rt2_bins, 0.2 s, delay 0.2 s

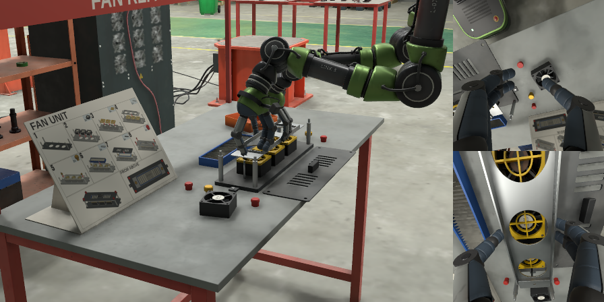R 577 -1 103, 0 0 -100, -100 0 0, 79, tips 0 -48 145, 12 48 147, -12 48 147. L 471 345 178, 0 0 -100, 43 91 0, 44, tips 0 31 145, 12 -30 146, -12 -30 146. Base. Camera -131 1616 647, 45 -83 -32, -88 -47 -1

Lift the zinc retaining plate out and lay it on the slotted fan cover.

0 90 128 127 128 128 128 124 128 136 126 128 122 127 128 122 127 128 128 128 128 128 128 166 128 128 128 128 128 128 128 128 128 128 128 128
